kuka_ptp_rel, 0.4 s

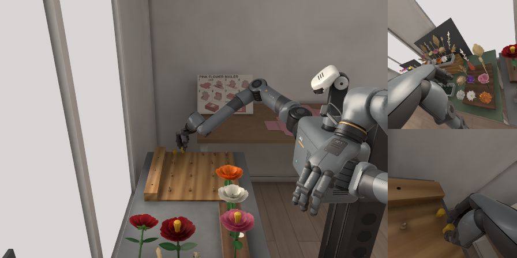R joints 86 87 -112 98 58 -57 101, 605 -508 69, 0 0 -100, 56 -83 0, 14, tips 16 30 123, 25 60 125, 6 61 124, -13 40 60. L joints 106 136 -58 103 -84 107 -155, 299 478 472, 0 0 -100, -82 -58 -1, 96, tips 17 13 122, 29 -106 123, 6 -107 125, -18 -107 121. Torso joints 583. Base. Camera 594 1067 910, -3 -91 -42, -100 4 -1

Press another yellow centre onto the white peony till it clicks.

R: PTP_REL {A1 5.18, A2 2.76, A3 1.05, A4 12.51, A5 -2.09, A6 -4.76, A7 -0.36}
R: GRIP(0.0)
R: SET_ring({ring_x -0.1, ring_y 1.0, ring_z -1.4})
L: PTP_REL {A1 0.02, A2 0.06, A3 -0.02, A4 0.15, A5 0.03, A6 -0.02, A7 0.08}
